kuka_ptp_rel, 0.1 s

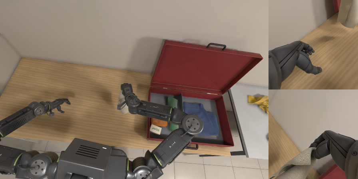R joints 118 48 -118 130 31 -51 91, 524 -81 1148, 42 17 -89, 83 33 45, 0, tips 11 29 103, 17 37 104, 3 40 107, -11 39 103, -23 40 92. L joints 98 89 -123 118 94 -27 7, 419 304 960, -9 -32 -94, -95 32 -2, 55, tips 12 -5 104, 17 -73 105, 3 -73 105, -11 -74 102, -23 -76 92. Torso joints 787. Base. Camera 112 -88 1965, 45 -7 -89, 7 -99 12

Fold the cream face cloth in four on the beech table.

R: PTP_REL {A1 0.23, A2 0.84, A3 -0.63, A4 -0.33, A5 0.17, A6 3.97, A7 -2.25}
L: PTP_REL {A1 -0.49, A2 -0.96, A3 -0.05, A4 -1.07, A5 4.90, A6 0.54, A7 -2.00}
L: GRIP(55.4)
